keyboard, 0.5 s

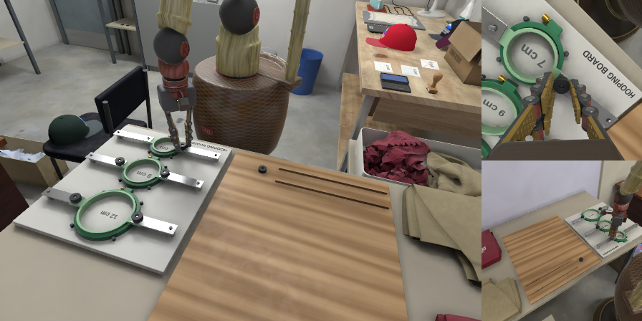R -153 498 677, 0 100 0, 90 0 43, 23. Base. Camera 559, 3 64 77, 100 -4 0

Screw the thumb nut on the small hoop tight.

> e8 x10
